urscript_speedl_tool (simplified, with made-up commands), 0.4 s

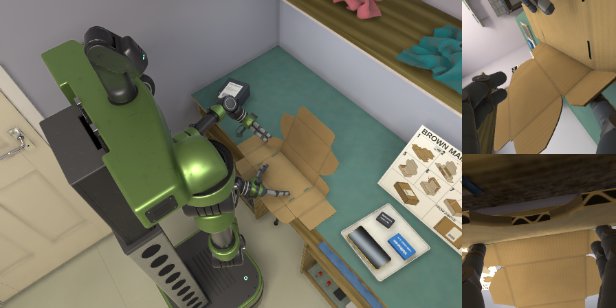R 46 1344 783, 72 45 52, -56 -6 83, 126, tips 0 -77 145, 12 76 146, -12 74 147. L 31 1264 947, 71 21 -68, 23 83 50, 100, tips 0 69 146, 12 -48 147, -12 -48 147. Base. Camera 2121, -9 82 57, 99 11 0

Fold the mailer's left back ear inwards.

right: speedl(in_tool([0.000, 0.000, 0.000, 0.00, 0.00, 0.00]), a=5)
right: rq_move(0)
right: set_thumb([0.000, 0.003, 0.003])
right: set_index([0.000, -0.006, 0.003])
right: set_middle([0.000, 0.000, 0.000])
left: speedl(in_tool([0.016, -0.043, 0.112, -0.35, 0.10, -0.44]), a=5)
left: rq_move(83)
left: set_thumb([0.000, -0.020, 0.004])
left: set_index([0.000, 0.004, 0.000])
left: set_middle([0.000, 0.004, 0.000])
set_base([0.000, 0.000, 0.000])
